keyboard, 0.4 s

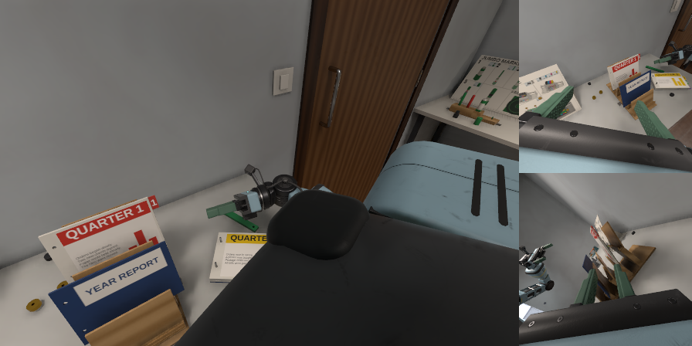R -125 466 422, -94 5 -35, -24 64 73, 30. L -423 238 4, -8 48 87, 95 29 -7, 110. Base. Head -53 38. Camera 621, 0 62 78, 100 0 0

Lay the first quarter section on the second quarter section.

R> a59 r21 i11 q8 j7
